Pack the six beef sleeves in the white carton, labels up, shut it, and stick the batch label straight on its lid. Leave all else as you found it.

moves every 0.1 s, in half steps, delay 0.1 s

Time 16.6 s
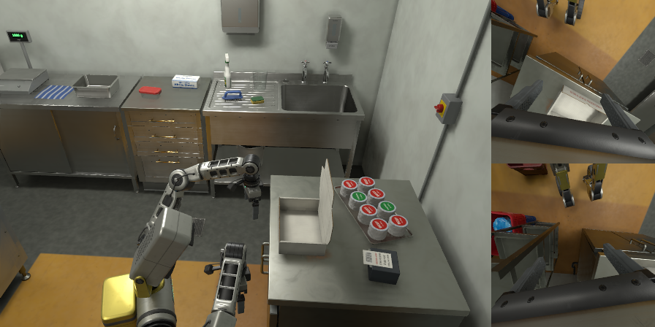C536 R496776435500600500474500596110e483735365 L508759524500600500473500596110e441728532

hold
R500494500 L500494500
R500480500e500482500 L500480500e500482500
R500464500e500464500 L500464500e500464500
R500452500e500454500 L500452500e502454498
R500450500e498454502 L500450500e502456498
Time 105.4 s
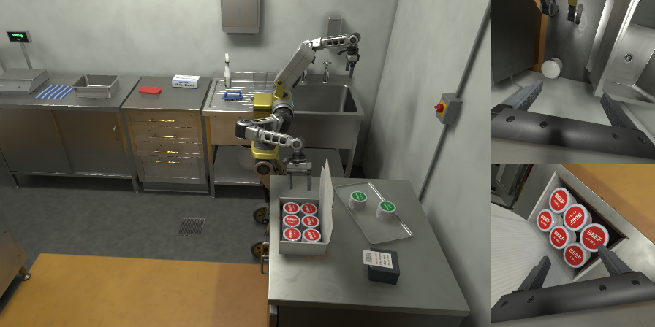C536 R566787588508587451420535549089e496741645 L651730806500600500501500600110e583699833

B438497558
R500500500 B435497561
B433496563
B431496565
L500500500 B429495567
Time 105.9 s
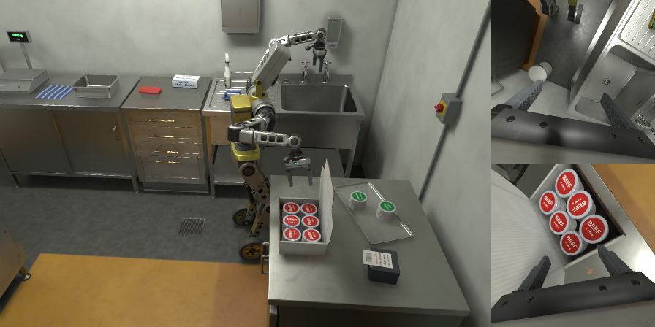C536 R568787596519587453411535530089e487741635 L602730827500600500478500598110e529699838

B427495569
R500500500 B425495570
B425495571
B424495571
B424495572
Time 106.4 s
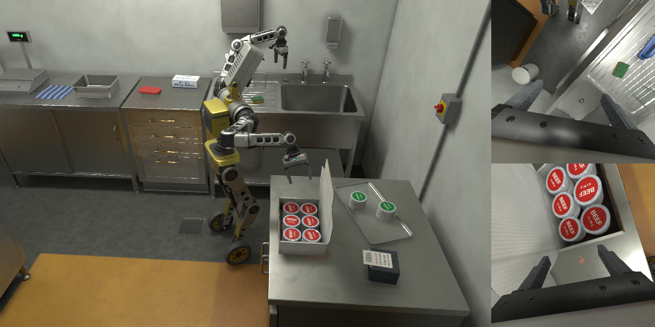C536 R569787605530587460407535506089e480741622 L542730837500600500454500589110e468699829

B423495572
B423495572
B423495572
B424495572
B426495571
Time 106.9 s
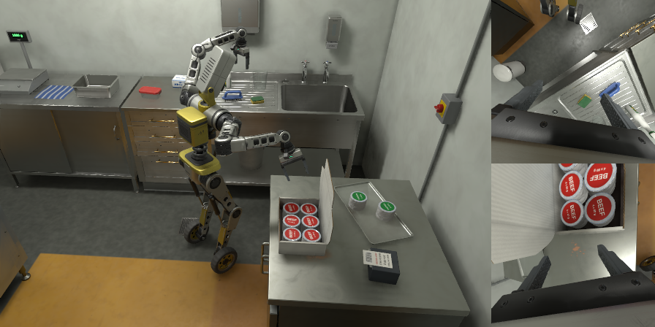C536 R566787613540587469408535481089e476741606 L479730830500600500432500573110e410699803

B427495569
B428496568
B429496566
B431496564
B434496562
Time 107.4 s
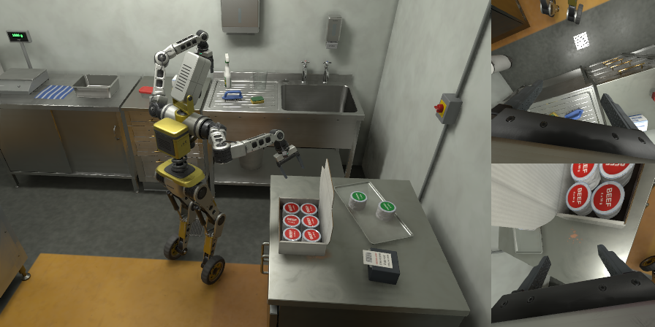C536 R562787621546587480416535459089e476741591 L423730809500600500416500554110e363699765

B437496560
L502500500 B439497558
B442497555
B445498552
B448498548
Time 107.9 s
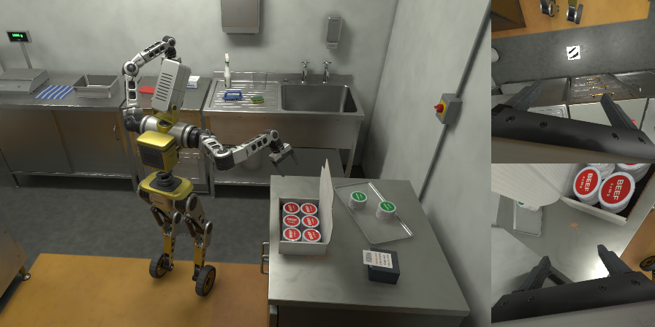C536 R557787626549587491427535442089e480741579 L381730780500600500406500535110e333699726

R502500500 B452498545
B456498541
L502500502 B460499538
R500502500 B464499534
B468499530
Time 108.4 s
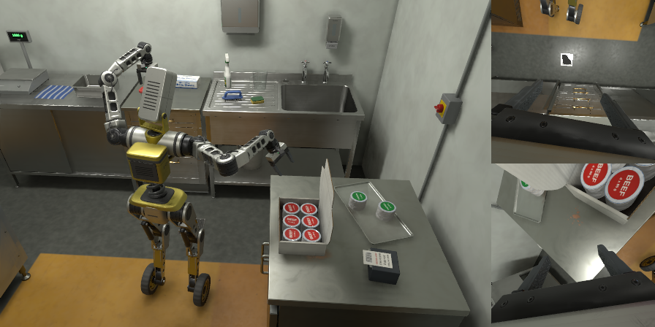C536 R553787629550587498437535431089e483741571 L355730754500600500402500519110e316699694

B472499526
R502500500 B477500522
B481500518
R500500500 L502502502 B486500513
B491500509
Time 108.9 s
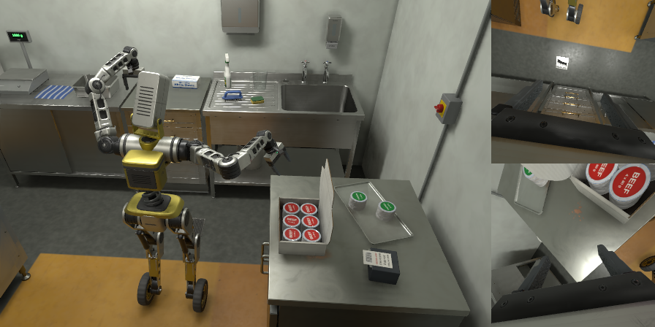C536 R550787630550587503443535426089e485741567 L342730738500600500401500511110e310699677

L502500502 B495500504
B495500498
R500500500 B489500487
B478500474
R501500494 B466501462
